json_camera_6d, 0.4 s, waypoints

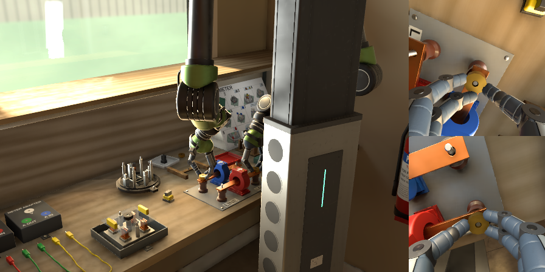R 192 119 1550, 6 93 35, 86 -23 46, 17, tips 0 -17 144, 12 17 146, -12 17 146. L -4 137 1503, 6 95 32, -88 -10 46, 12, tips 0 16 143, 12 -21 147, -12 -6 143. Base. Camera 702, -1 -94 -33
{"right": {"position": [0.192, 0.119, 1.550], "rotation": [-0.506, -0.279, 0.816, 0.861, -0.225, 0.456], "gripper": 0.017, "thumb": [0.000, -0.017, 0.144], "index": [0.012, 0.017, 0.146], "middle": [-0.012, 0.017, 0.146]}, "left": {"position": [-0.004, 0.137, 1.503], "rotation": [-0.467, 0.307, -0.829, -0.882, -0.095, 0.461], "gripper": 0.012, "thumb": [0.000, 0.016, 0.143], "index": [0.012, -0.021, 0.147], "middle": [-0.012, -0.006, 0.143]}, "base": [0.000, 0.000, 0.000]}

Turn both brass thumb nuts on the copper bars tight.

{"right": {"position": [0.192, 0.118, 1.550], "rotation": [-0.224, -0.324, 0.919, 0.973, -0.129, 0.191], "gripper": 0.003, "thumb": [0.000, 0.011, 0.129], "index": [0.012, -0.004, 0.137], "middle": [-0.012, -0.006, 0.136]}, "left": {"position": [-0.007, 0.138, 1.498], "rotation": [-0.468, 0.303, -0.830, -0.882, -0.101, 0.460], "gripper": 0.000, "thumb": [0.000, -0.009, 0.130], "index": [0.012, 0.008, 0.134], "middle": [-0.012, 0.003, 0.139]}, "base": [0.000, 0.000, 0.000]}
